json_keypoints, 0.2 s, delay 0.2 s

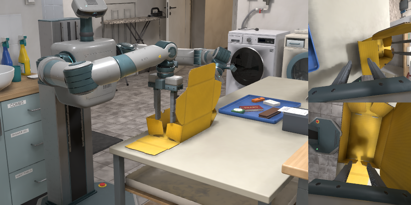R 578 -117 87, 0 0 -100, 100 0 0, 58. L 574 183 65, 0 -64 -77, 0 -77 64, 61. Base. Camera 1412 -1330 570, -57 78 -28, 81 59 0
{"right": {"points": [578.2, -117.2, 207.2, 539.2, -116.9, 87.2, 617.0, -116.8, 87.2]}, "left": {"points": [574.4, 260.0, 157.3, 574.3, 151.7, 91.4, 574.4, 214.1, 39.2]}, "base": [0.0, 0.0, 0.000]}

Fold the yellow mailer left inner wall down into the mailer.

{"right": {"points": [578.4, -117.3, 205.3, 539.2, -116.8, 85.3, 617.3, -116.8, 85.2]}, "left": {"points": [579.1, 220.9, 157.7, 578.9, 106.6, 102.8, 579.2, 163.8, 44.5]}}
